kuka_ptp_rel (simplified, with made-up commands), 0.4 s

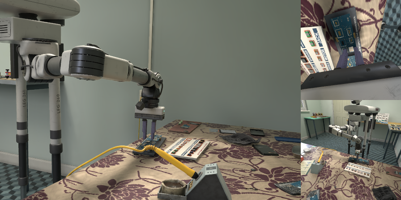R joints 18 95 -98 120 91 -81 -12, 556 276 51, -1 0 -100, -92 -39 1, 21. Torso joints 427. Base. Camera 1211 -631 332, -58 81 -12, 81 59 4

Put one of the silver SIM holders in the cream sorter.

PTP_REL {A1 -0.47, A2 -0.36, A3 -0.78, A4 -0.09, A5 -0.65, A6 0.02, A7 1.42}
